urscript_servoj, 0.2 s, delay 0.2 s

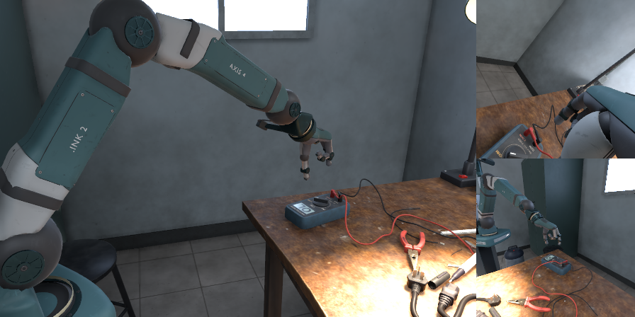R joints 21 28 94 10 0, 686 -228 145, 19 -7 -98, 91 -36 20, 46, tips 16 5 124, 15 88 126, 7 44 74. Torso joints 471. Camera -156 -484 485, 81 47 -35, 50 -86 0
servoj([0.3726, 0.4815, 1.6337, 0.1780, 0.0026])
rq_move(133)
set_thumb([0.016, 0.005, 0.124])
set_index([0.015, 0.088, 0.126])
set_middle([0.007, 0.044, 0.074])
set_torso([0.471])

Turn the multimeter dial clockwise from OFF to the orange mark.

servoj([0.3715, 0.4606, 1.5978, 0.3020, 0.0004])
rq_move(134)
set_thumb([0.015, 0.005, 0.124])
set_index([0.016, 0.088, 0.126])
